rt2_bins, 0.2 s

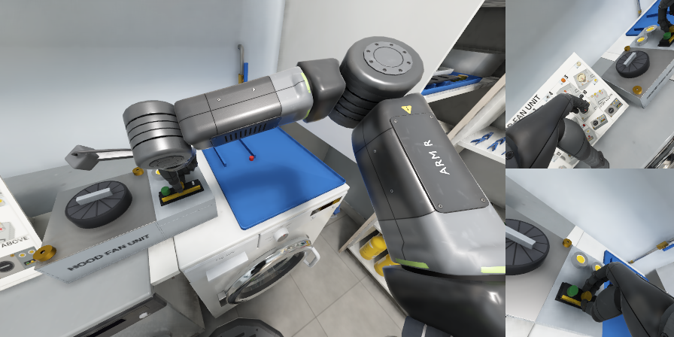R 467 34 126, 0 0 -100, 100 2 0, 11, tips 15 33 124, 24 59 125, 6 60 125, -10 41 63, -21 39 58. L 331 422 204, 0 0 -100, -100 9 0, 96, tips 15 12 123, 21 -106 124, 4 -106 125, -13 -107 122, -28 -104 102. Base. Head -20 35. Camera 141 -28 445, 69 -28 -67, -34 -94 5

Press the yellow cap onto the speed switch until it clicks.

0 128 128 129 128 128 128 255 128 129 127 128 127 128 128 127 127 128 128 127 128 128 127 128 128 128 128 128 128 0 128 128 128 128 128 128 128 128 128 128 128 128 128 128 128 128 128 128 128 128
